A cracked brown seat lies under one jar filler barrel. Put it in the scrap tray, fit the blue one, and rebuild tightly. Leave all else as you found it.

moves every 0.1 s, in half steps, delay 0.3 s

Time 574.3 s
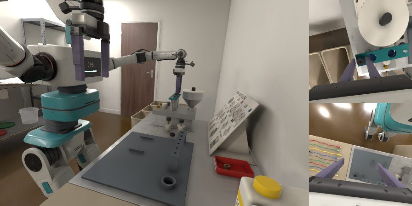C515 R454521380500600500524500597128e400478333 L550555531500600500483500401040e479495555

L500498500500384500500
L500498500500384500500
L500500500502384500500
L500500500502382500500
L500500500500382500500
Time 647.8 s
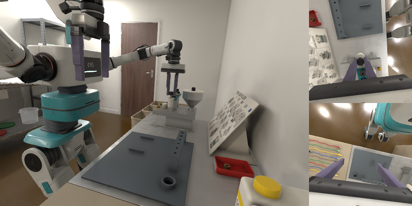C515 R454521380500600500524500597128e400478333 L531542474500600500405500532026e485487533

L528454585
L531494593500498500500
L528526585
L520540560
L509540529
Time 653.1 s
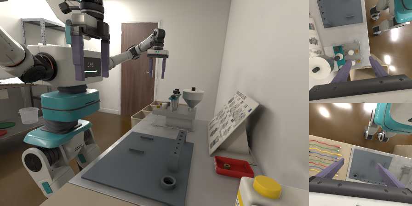C515 R454521380500600500524500597128e400478333 L509529512500600500405500531070e467488567

done
